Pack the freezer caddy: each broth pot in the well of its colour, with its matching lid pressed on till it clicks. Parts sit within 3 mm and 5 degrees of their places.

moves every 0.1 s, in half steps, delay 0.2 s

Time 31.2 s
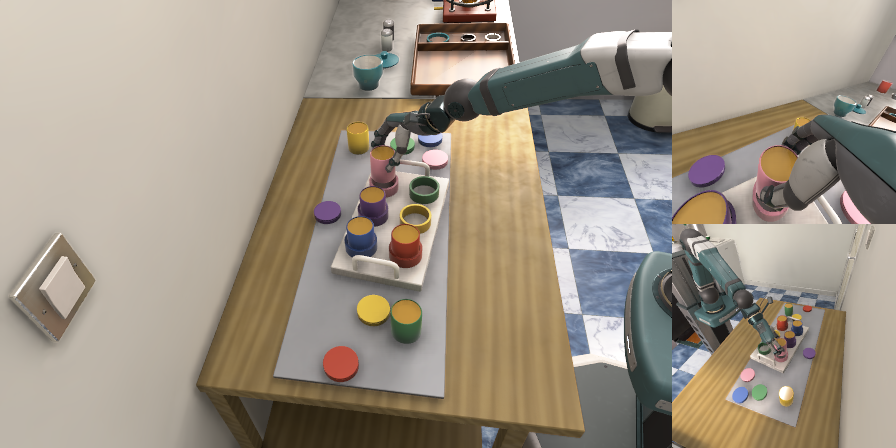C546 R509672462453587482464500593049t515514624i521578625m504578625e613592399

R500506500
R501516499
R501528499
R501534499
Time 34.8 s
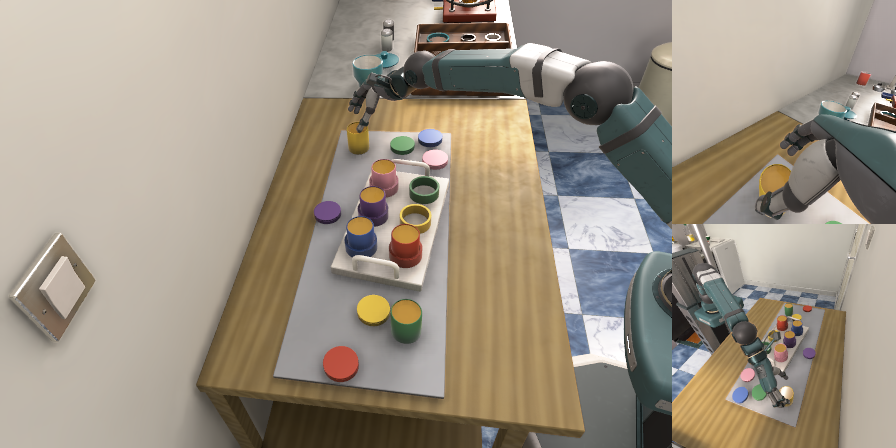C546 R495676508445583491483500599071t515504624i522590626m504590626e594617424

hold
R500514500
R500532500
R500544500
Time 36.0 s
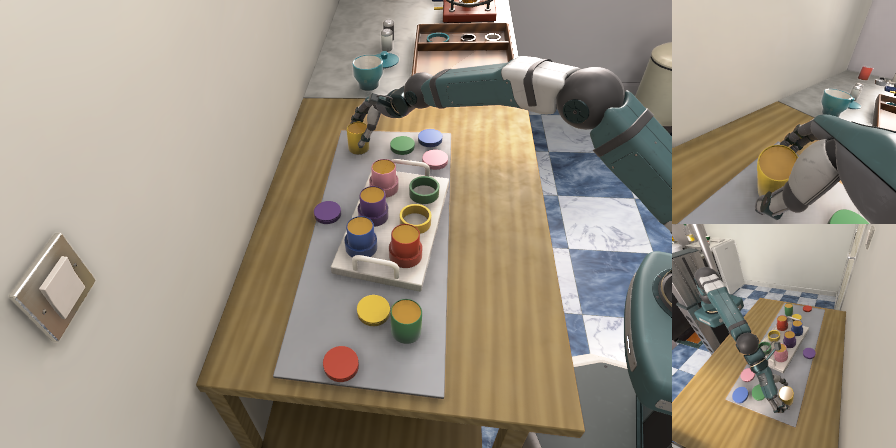C546 R495688508445583491484500599071t515504624i522590626m504590626e593620426

hold
Rt500511500i500489500m500488500
Ri500490500
Rt501500500i499499500m500499500
Rt501507499i499497499m500498499
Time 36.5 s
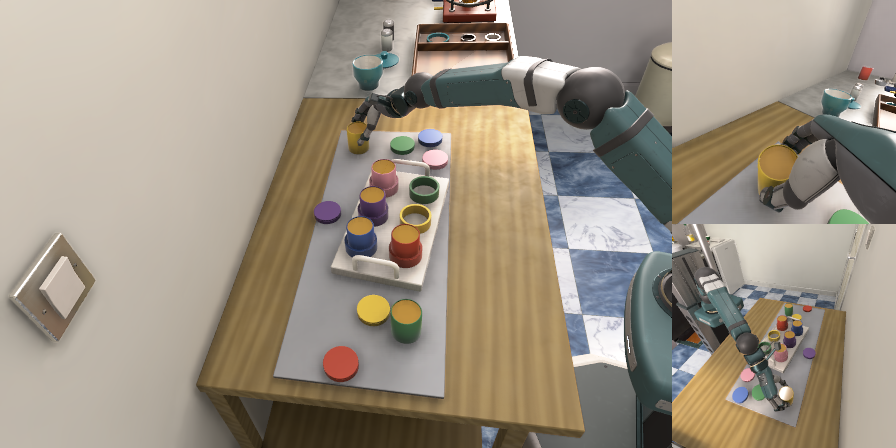C546 R495688508445583491484500599051t515513625i522579626m504579626e593620426

Rt501513498i499494498m500497498
Rt501515498i500492498m500496498
R500490500t500516498i500490499m500493499
R500474497t500515498
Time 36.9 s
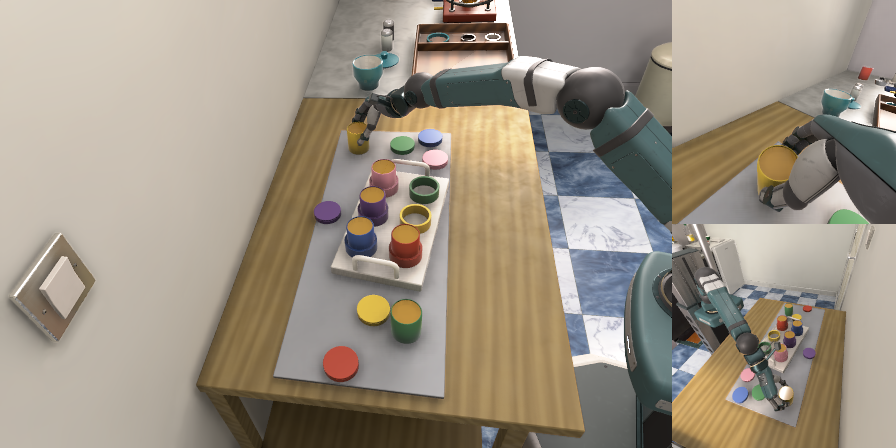C546 R495688508445583491484500599050t515513624i521578625m504578625e593620426

R505450490
R508428479
R515418460500498500500
R524422437500496500500
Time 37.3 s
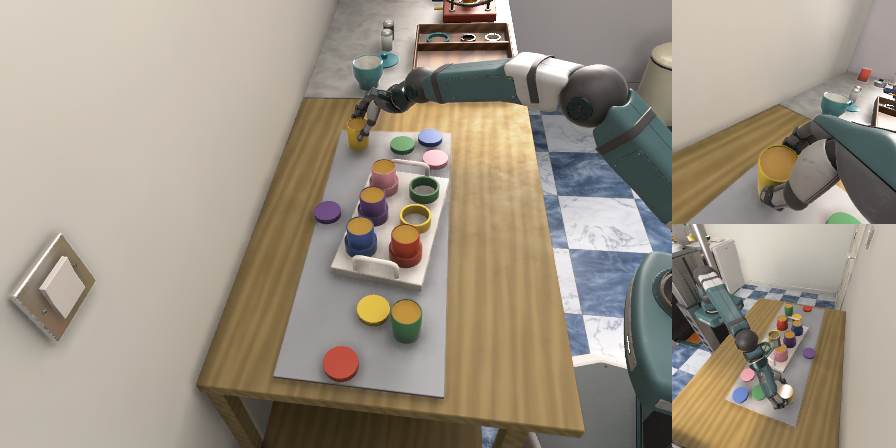C546 R496682507445583491483500599049t515514624i521577625m503578626e594618425

R532434419500494500500
R534450410500494500500
R536466403499492499500
R536476397499490499500
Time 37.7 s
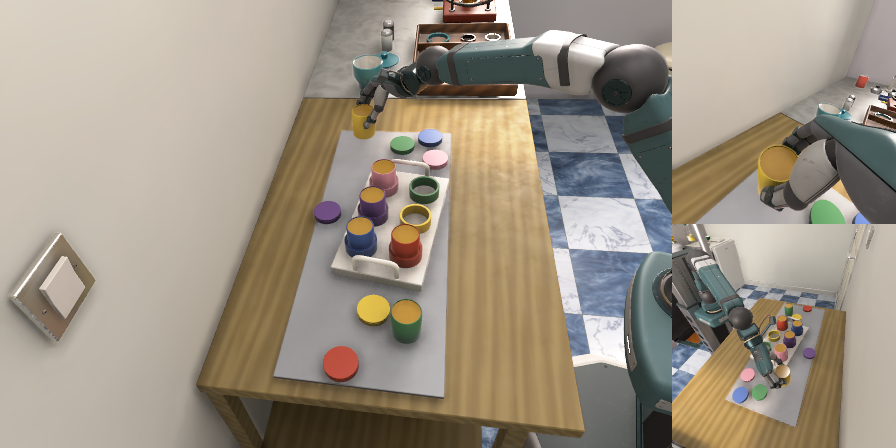C546 R501666495445583490481500598049t514514624i521577625m503578626e602604415

R536484394499490499500
R537490396500490500500
R537496396500488500500
R536500394499488499500
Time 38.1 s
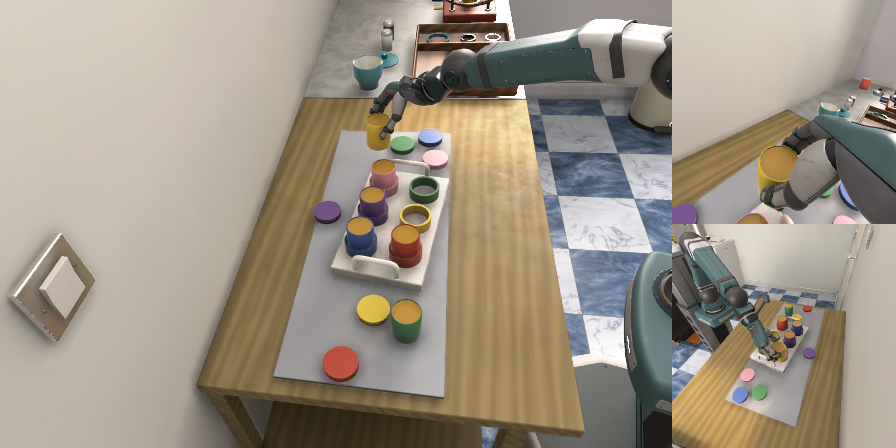C546 R509661474446583486475500597049t514514624i521577625m503578626e613593401

R535506395499488499500
R535512395499486499500
R534524401499486499500
R531540412499488499500
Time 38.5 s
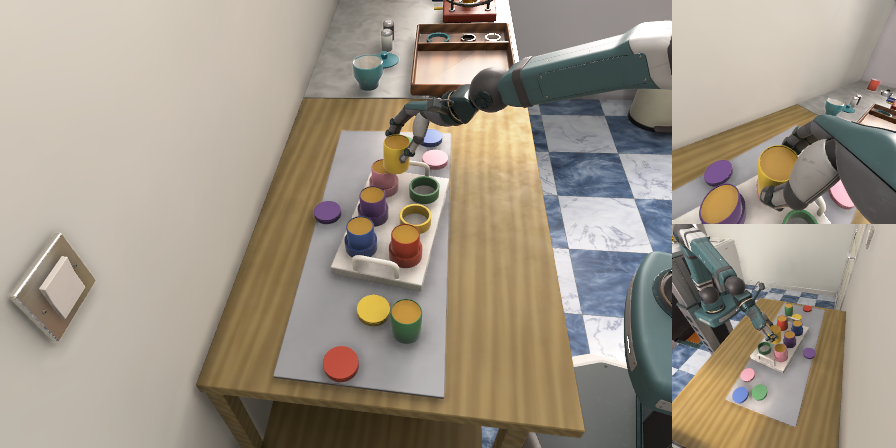C546 R517661452447583482467499594049t514514624i521577625m503578626e625587389

R521548434499490499500
R509544462
R502530485
R500514494
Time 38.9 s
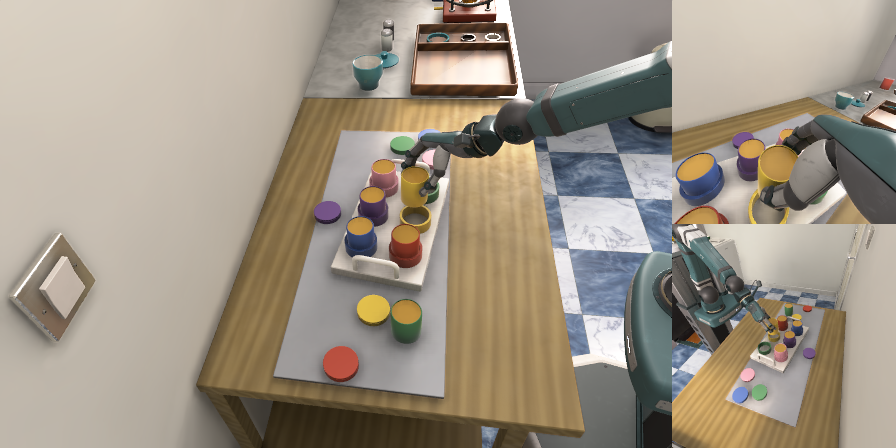C546 R524668435449583478459499591049t514514624i521577625m503578626e633585383

hold
hold
R499498499500500500500
hold
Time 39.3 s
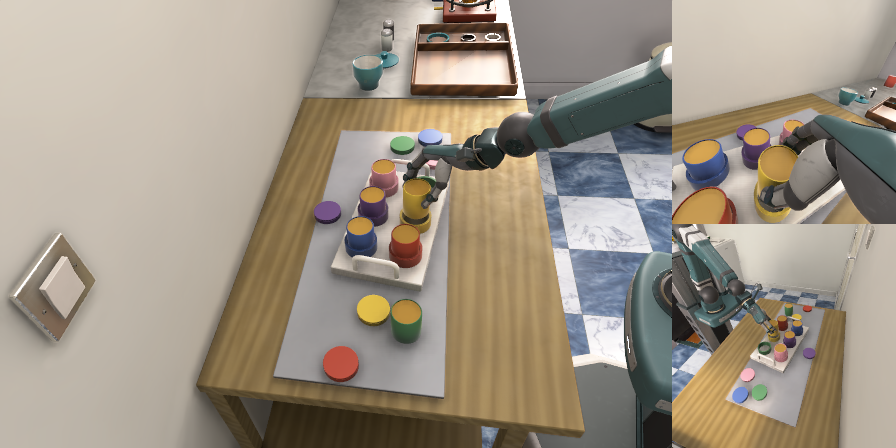C546 R525672433449583477459500591049t514514624i521577625m503578626e632585383

hold
hold
R499498499
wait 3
R501512501
R503524503
